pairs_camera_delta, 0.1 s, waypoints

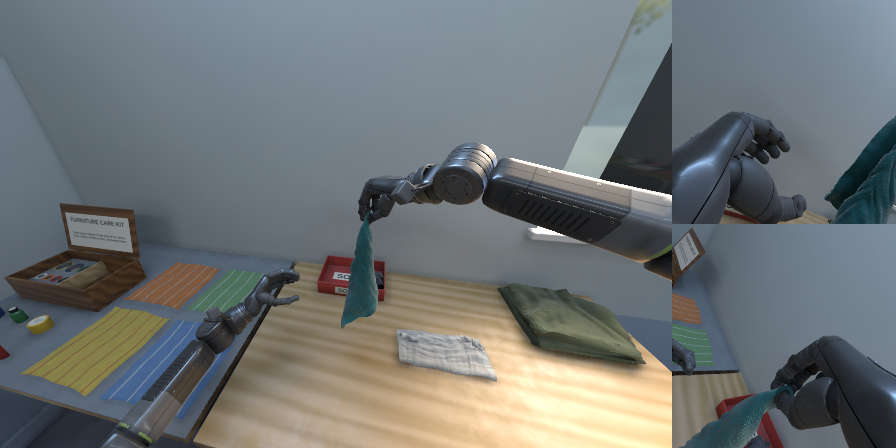R 75 -14 512, -23 66 71, -54 -70 47, 0, tips 14 45 122, 23 56 125, 4 56 125, -12 50 122, -28 52 109. L -117 176 634, 99 -5 9, 10 78 -61, 52, tips 14 -13 125, 21 -80 125, 4 -80 125, -13 -80 122, -28 -82 109. Base. Head 9 26. Camera 1471, 0 -89 -45

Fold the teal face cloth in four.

R: position x=-1 y=+1 z=-2 rotation rx=-0.6 ry=-5.1 rz=-3.2 thumb thumb_x=+5 thumb_y=+26 thumb_z=-14 index index_x=-3 index_y=-18 index_z=-8 middle middle_x=+0 middle_y=-9 middle_z=-5 ring ring_x=+0 ring_y=+0 ring_z=+0 little little_x=+0 little_y=+0 little_z=+0 | L: position x=-1 y=+0 z=+0 grip=-1 thumb thumb_x=+0 thumb_y=+0 thumb_z=+0 index index_x=+0 index_y=+0 index_z=+0 middle middle_x=+0 middle_y=+0 middle_z=+0 ring ring_x=+0 ring_y=+0 ring_z=+0 little little_x=+0 little_y=+0 little_z=+0 | base forward=+0 left=+0 turn_left=+0.0 | head pan=+0.6 tilt=+0.1
